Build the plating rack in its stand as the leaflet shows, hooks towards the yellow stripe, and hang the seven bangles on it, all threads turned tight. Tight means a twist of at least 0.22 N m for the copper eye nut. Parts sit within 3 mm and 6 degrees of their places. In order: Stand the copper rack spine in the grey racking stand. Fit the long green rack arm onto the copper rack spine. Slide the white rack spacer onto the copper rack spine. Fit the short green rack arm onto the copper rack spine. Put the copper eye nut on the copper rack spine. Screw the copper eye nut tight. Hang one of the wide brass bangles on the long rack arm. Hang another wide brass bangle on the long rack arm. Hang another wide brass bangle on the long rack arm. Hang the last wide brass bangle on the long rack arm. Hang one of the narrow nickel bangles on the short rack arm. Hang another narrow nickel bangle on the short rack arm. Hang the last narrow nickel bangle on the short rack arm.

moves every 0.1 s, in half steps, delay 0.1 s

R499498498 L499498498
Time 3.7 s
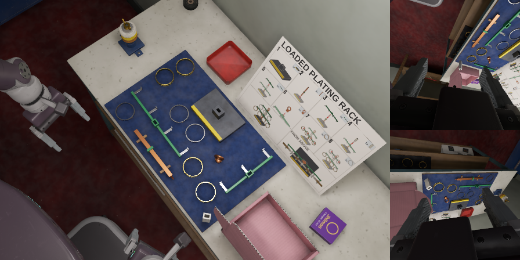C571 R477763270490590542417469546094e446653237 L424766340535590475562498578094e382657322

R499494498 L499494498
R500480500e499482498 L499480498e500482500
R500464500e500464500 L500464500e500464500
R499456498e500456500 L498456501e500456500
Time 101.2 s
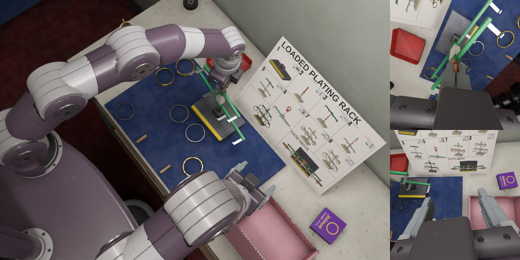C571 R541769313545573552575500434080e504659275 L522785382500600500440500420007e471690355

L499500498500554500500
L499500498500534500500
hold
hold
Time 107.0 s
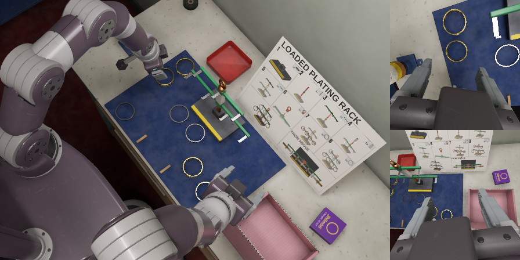C571 R531752305545573552576500434080e483646259 L474812414517596522527517405080e447693376

L519522513501482477500
L523526515500478473500
L527532517500478470500
L530536520500476470500
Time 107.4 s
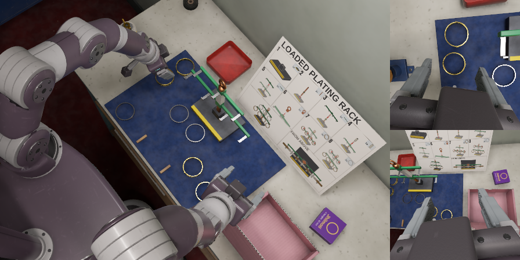C571 R531752305545573552576500434080e483646259 L478819417529592525543510410080e440706371

L534540522502476469500
L539548526506478468500
L539550529510482470500
L533546525511488477500
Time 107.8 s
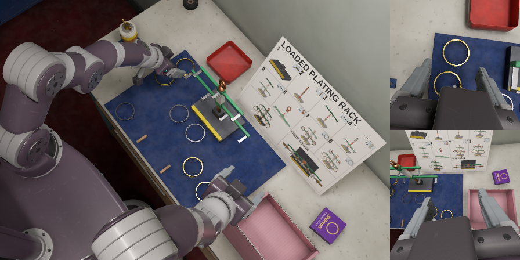C571 R531752305545573552576500434080e483646259 L486829423543584532559501419080e436726365

L523534518511494487500
L510516507
L503502500
hold
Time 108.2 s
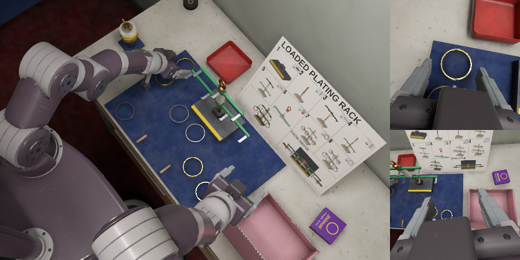C571 R531752305545573552576500434080e483646259 L490835426548579538563500422080e436738365

hold
hold
hold
R502500496 L500498497
L500498497
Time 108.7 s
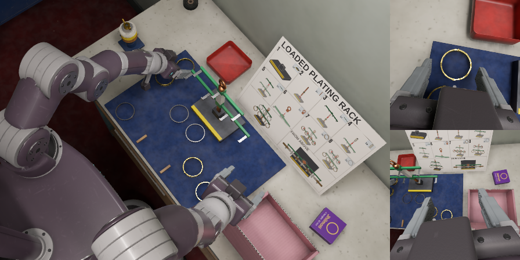C571 R531752305545573552576500434080e483646259 L490835426548579538563500422080e436738365

L500498497
hold
hold
R482516513
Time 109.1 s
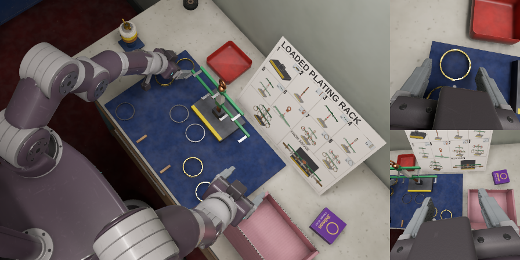C571 R532752305545573552576500434080e483646259 L490835426548579538562500422080e436738365

R465538531
R450558544501500502500
R442570553
R436578552
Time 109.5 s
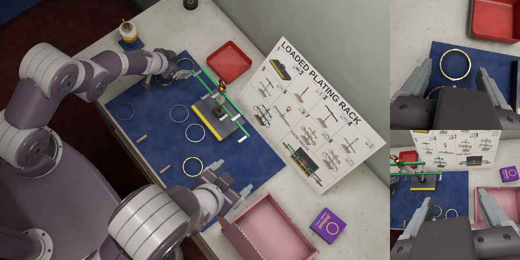C571 R524761312545573552575500434080e487650267 L490835426548579538563500422080e437738365

R437584546
R446592535
R455600523
R466606511
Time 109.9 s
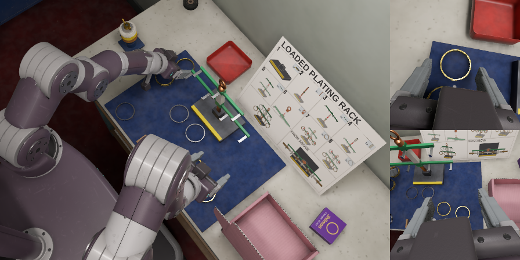C571 R513780322545573551575500434080e488666291 L490835426548579538563500422080e436738365

R474610499
R478612494
R478612491
R480612490
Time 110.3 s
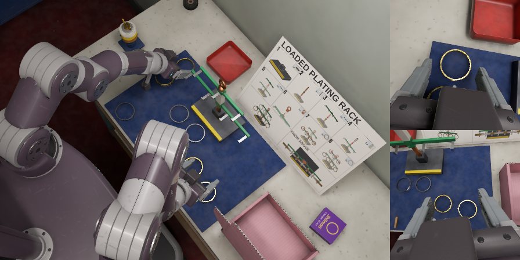C571 R508804322545573552575500434080e487691307 L490835426548579538563500422080e436738365

R482610489
R489608481
R497602470
R508576464
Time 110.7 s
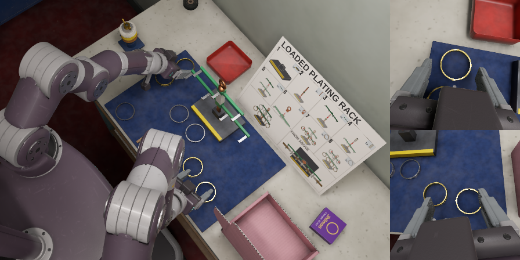C571 R505827320545572552575500434080e485717312 L490835426548579538563500422080e436738365

R515544464
R511520474e523518473
hold
hold
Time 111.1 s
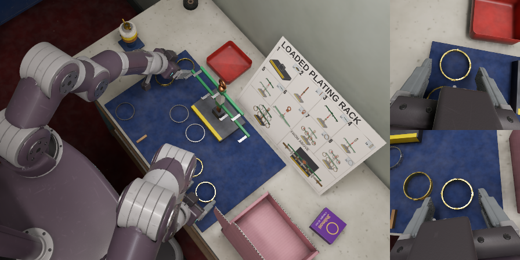C571 R508836314545573552575500434080e490729308 L490835426548579538562500422080e436738365

hold
R516502511499502498497
R530506520
R523510515
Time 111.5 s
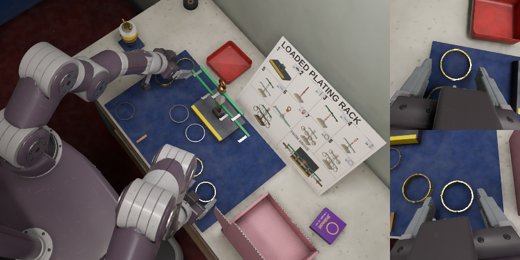C571 R510836316546573551575499434077e491729307 L490835426548579538562500422080e436738365

R509514506
R504516505
R504518505
R503512500
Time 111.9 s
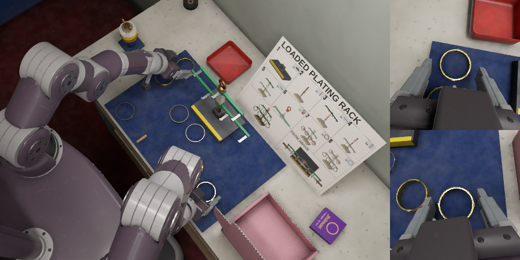C571 R512840319546573551575499434077e493731307 L490835426548579538562500422080e436738365

hold
hold
R499498498500500500475
hold
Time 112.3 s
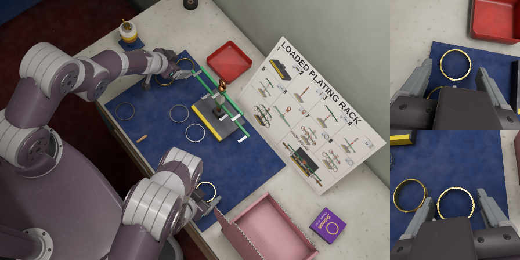C571 R513841319546573551575499434077e494733307 L490835426548579538562500422080e436738365

hold
hold
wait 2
R500472500500498497500
R501448504498494494500
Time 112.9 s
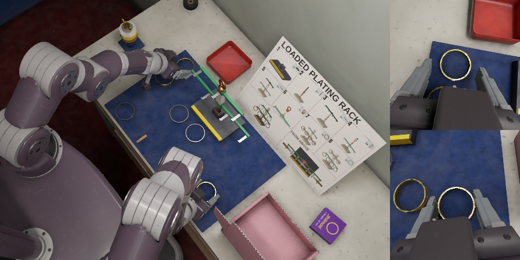C571 R513841319546573551575499434063e494733307 L490836426548579538562500422080e436738365

R501452512494486485500
R501468519492480476500
R501480522491476472500
R501488522490476473500
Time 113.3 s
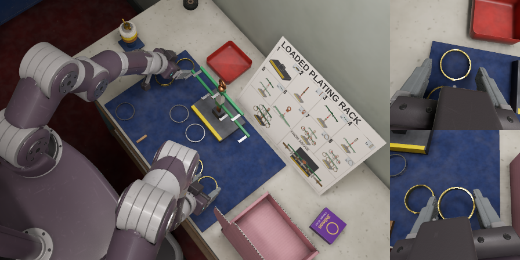C571 R513832322549569553581486444063e492725308 L490835426548579538562500422080e436738365

R501492522490476473500
R502490523490476473500
R502490523490476473500
R501490522491476474500
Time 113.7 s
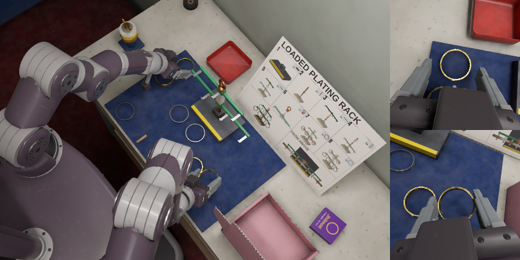C571 R514830328552563557585465461063e489726310 L490835426548579538562500422080e436738365

R500490520493476473500
R499492523490476473500
R499492523490476473500
R499490523490476473500
